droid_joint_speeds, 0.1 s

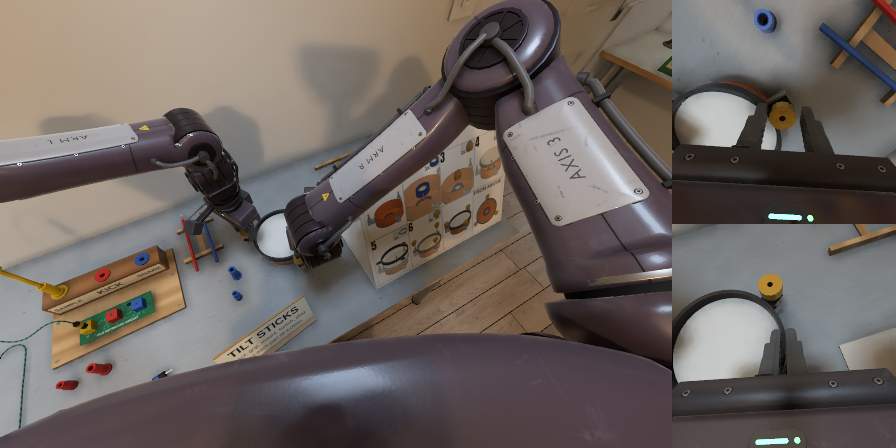R joints 103 1 -131 109 -53 -43 9, 482 6 866, 68 9 -73, 12 -99 0, 4. L joints 95 36 -111 97 -71 1 109, 484 165 872, 1 0 -100, 66 75 0, 37. Torso joints 733. Base. Camera 125 -9 1429, 53 -8 -85, -14 -99 0

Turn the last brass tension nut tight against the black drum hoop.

[0.08, 0.04, 0.06, 0.07, -0.07, 0.05, 0.03, 1.00, 0.09, 0.01, -0.01, 0.06, -0.04, 0.02, 2.02, 0.67, -0.035, 0.000, 0.000, 0.00]
